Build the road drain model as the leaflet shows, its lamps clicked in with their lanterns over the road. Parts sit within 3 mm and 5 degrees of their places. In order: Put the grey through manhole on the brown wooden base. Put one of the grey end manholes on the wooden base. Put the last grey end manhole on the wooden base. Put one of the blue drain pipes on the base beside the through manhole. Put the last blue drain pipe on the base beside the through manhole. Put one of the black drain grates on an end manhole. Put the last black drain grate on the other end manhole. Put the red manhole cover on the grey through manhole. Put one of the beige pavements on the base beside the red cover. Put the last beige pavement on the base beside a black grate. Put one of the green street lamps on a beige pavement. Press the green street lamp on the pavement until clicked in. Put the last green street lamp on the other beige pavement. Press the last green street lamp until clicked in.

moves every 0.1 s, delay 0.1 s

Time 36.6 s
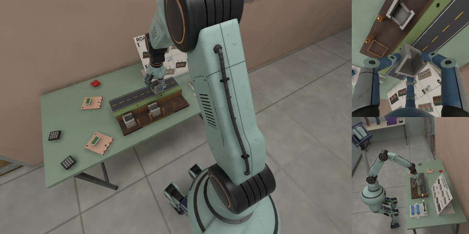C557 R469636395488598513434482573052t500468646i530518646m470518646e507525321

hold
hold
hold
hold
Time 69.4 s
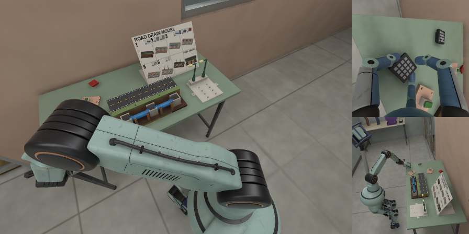C557 R361668301444572541523466591042t500466646i517510642m472520646e453557279

R503489503500501500500
R507481506500502500500i500500501m509485496
R518478514500504500500
R529479523499506500500
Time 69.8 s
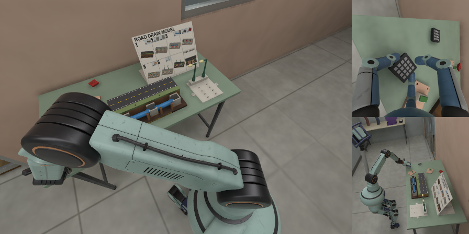C557 R364663303445572543525466590043t500466646i517510642m472520646e455553280

R534481528499506499500
R536483530499506499500m510484495
R538485531499507499500
R538486530500507500500
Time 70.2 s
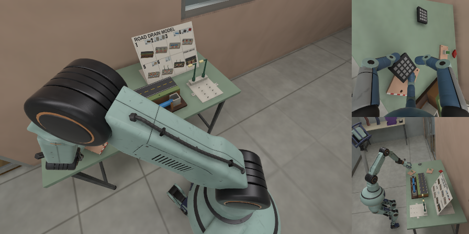C557 R378654315449572546533467588043t500466646i517510643m471519646e463541285

R538486532500507500500
R538487532499507499500
R538489531499507499500
R538489531499508499500
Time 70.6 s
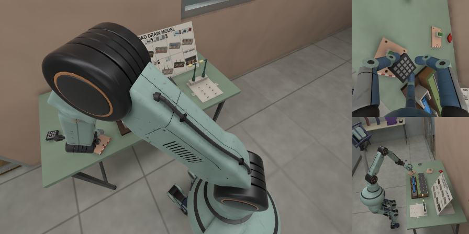C557 R397648331454573551543468584043t500466646i517510643m471519646e476530292

R538489531500508499500
R538490531500507500500
R538492532499507500500m509484496
R538493531499507500500
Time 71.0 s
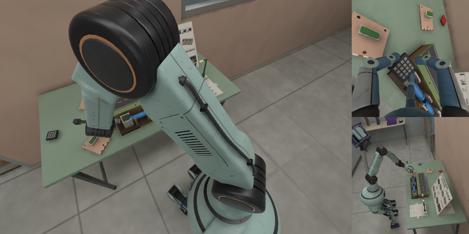C557 R412644344459574554551469580043t500466646i517510643m471519646e483525296

R535496529500506500500
R531501525500506499500
R520510516
R508516507500502500500
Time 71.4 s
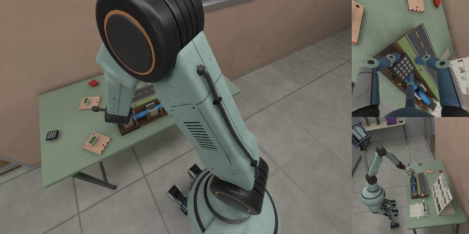C557 R427644356465574557557469576044t500466646i517510643m469518647e490523301

R502512502m512486495
hold
hold
R500500499500500499500
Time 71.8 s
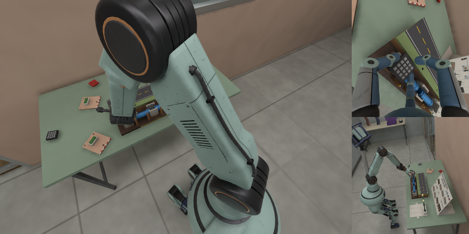C557 R428647357465574557558469575044t500466646i517510643m469518647e488524302

R499502499501499497500
R497504499501498496500
R498505500501498497500
R499505500
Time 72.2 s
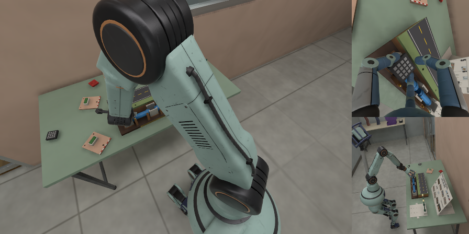C557 R427648356467575557556466576044t500466646i517510643m469518647e487525302

R500505500
R500504500
R500505500
R500505500
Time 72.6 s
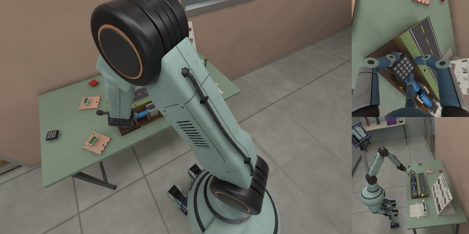C557 R427651357467575558555466576044t500466646i517510643m469518647e486527303

R500505500
R500505500
hold
hold
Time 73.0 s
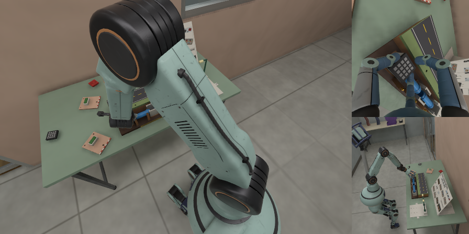C557 R427653357467575558555466576043t500466646i517510643m469518647e484528304

Rt500508498m510491496
Rt500503499m503496499
Rt500499500i501501500m499500500
Rt500497500i503502500m497501500
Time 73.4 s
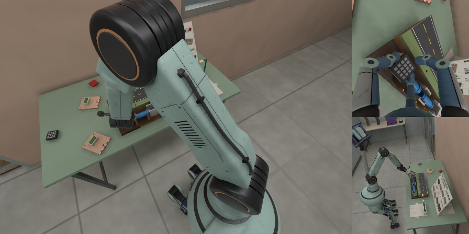C557 R427653357467575557555466576045t500466646i517510643m469520647e484528304

Rt500495500i505503500m495501500
R500501500t500491500i514508503m493502500
Rt500494500i514508503m496501499
Rt500498501i512507503m499500500
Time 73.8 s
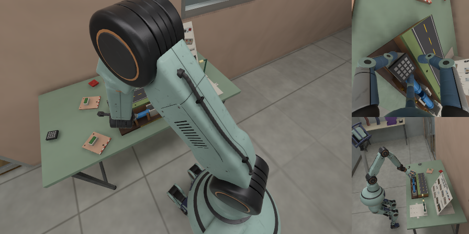C557 R427653357467575557555466576063t500458646i528517645m463521647e484528304

Rt500501500
Ri504502501
Rm501500500
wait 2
R500489500
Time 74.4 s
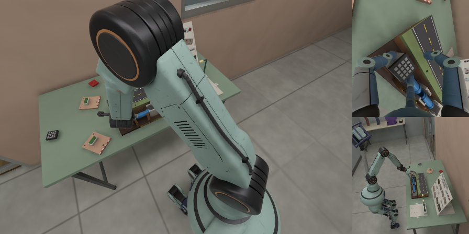C557 R427653357467575558555466576067t500459646i535520647m464521647e484528304

R499478499500498500500
R495477496500492500500
R490483493500486501500t500497500i503501500m498501500
R486487491500484501500
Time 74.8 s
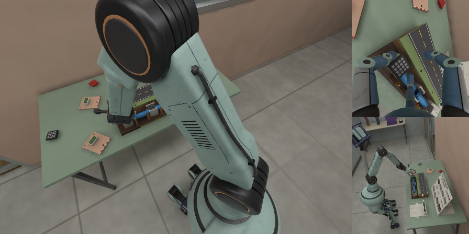C557 R425644355460575553546466582068t500458646i536521647m464521647e490523301

R484490489500483500500t500498500
R484491489500484500500i501501500
R486492491500486501500
R492495495500491501500
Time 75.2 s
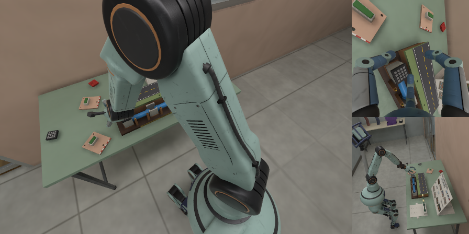C557 R418640350448574543525465590072t500456646i538522647m462522647e493521300

hold
hold
hold
B502502500
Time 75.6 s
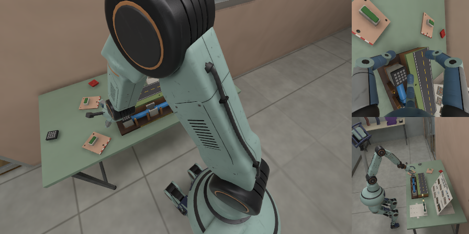C557 R417640349447574542523465591072t500456646i538522647m462522647e493521300

B506506500
B512512500
B519518500
B524523500
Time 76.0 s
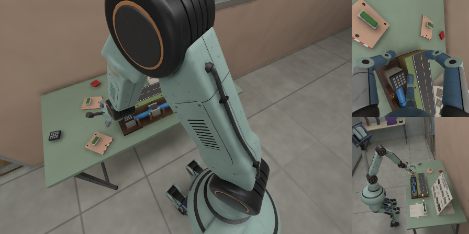C557 R417639349447574542523466591072t500456646i538522647m462522647e493521300

B529527500
R499500500 B533531501
B535533501
B536535500
